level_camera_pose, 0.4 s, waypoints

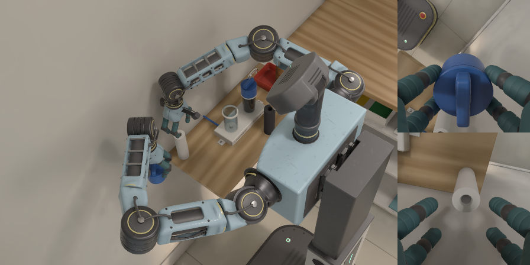R -209 1398 1016, -5 100 6, -49 3 -87, 51, tips 19 -33 131, 19 33 131, -19 33 131, -19 -33 131. L -268 1343 810, 0 100 0, -100 0 0, 42, tips 19 28 131, 19 -29 131, -19 -29 131, -19 28 131. Base. Camera 2407, -8 82 57, 100 10 0
R448849504495600506451503413051t500500500i500500500m500500500r500500500 L433836453500600500400500500042t500500500i500500500m500500500r500500500 B500500500

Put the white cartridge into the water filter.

R447853503494600505451502413050r500499500 L433836453500600500400500500027t499486497i502523493m502523493r502477493
